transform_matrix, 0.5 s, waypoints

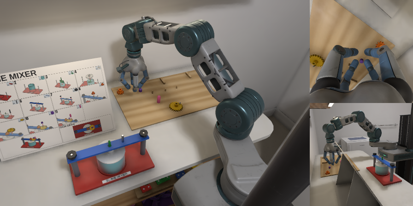R 668 127 78, -2 0 -100, 98 -20 -2, 31, tips 0 -25 157, 25 0 158, 0 25 157, -25 0 157. Base. Camera -136 425 736, 66 -34 -66, -41 -91 6
matrix: 0.205 0.979 -0.017 0.668 0.979 -0.205 0.001 0.127 -0.002 -0.017 -1.000 0.078; gripper: 0.031; thumb: 0.000 -0.025 0.157; index: 0.025 0.000 0.158; middle: 0.000 0.025 0.157; ring: -0.025 0.000 0.157
base: 0.000 0.000 0.000

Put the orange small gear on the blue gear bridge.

matrix: 0.133 0.991 -0.003 0.718 0.991 -0.133 0.006 0.178 0.006 -0.004 -1.000 0.055; thumb: 0.000 -0.025 0.158; middle: 0.000 0.025 0.158; ring: -0.025 0.000 0.158
